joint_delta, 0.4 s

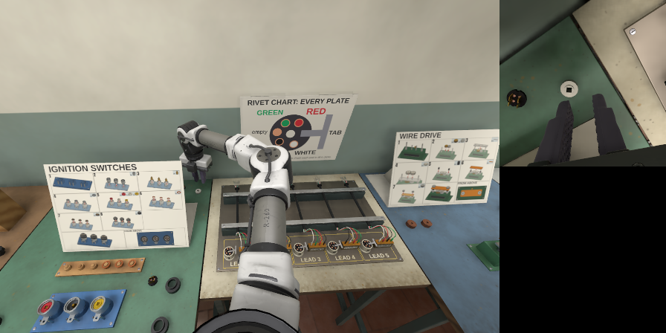R joints 17 92 -102 65 -83 80 -113, 857 172 82, -1 0 -100, -33 -94 0, 21. Torso joints 678. Base. Camera 254 -3 677, 75 -4 -66, -5 -100 0

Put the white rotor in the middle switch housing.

R474493501473499496508500 B500500500
